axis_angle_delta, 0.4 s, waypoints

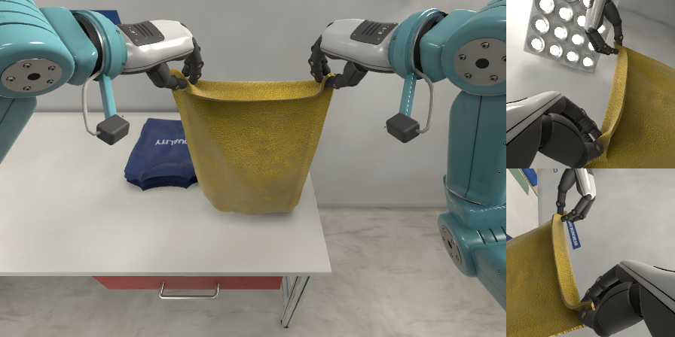R 504 -120 1265, 62 0 -79, 55 71 44, 1, tips 16 41 122, 21 57 124, 5 57 123. L 501 111 1265, 62 0 -79, -55 71 -44, 2, tips 15 -39 123, 22 -56 125, 4 -57 125. Base. Head 0 46. Camera 124 0 1446, 70 0 -72, 0 -100 0

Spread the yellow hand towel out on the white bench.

right position: 0.4 0.0 2.2; rotation: 0.00 -0.99 -0.14 1.8; gripper: 0.0; thumb: 0.1 0.9 -0.3; index: 0.0 -0.7 -0.3; middle: -0.1 -0.1 0.0
left position: 0.4 0.1 2.2; rotation: 0.01 -1.00 0.00 1.5; gripper: 0.0; thumb: 0.2 -1.2 -0.4; index: -0.1 1.0 -0.4; middle: 0.0 0.3 -0.1
base: 0.0 0.0 0.0
